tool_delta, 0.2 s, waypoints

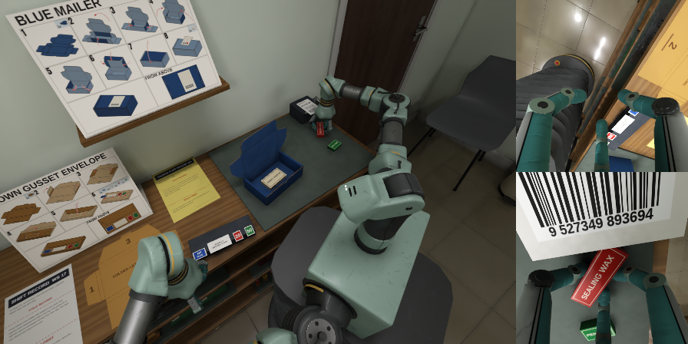R 268 838 955, 0 100 0, 99 0 -12, 34, tips 0 -30 146, 17 14 144, -17 14 144. L -213 681 173, 0 100 0, -100 0 2, 51, tips 0 34 146, 29 -17 146, -29 -17 146. Base. Camera 862, -5 77 64, 100 6 0

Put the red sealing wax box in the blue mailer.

R500500500500500500484t500515495i492491496m508491496 L500500500500500500501t500500500i500500500m500500500 B500500500
